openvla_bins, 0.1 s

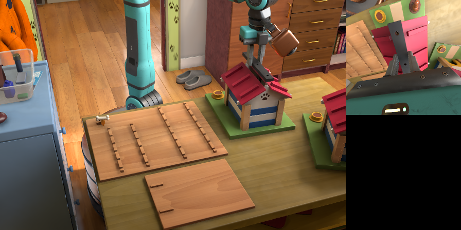R 274 -181 1369, 1 83 56, 97 -14 19, 25. Camera 839, -1 -83 -56

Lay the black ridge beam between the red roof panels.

128 130 129 128 128 128 0
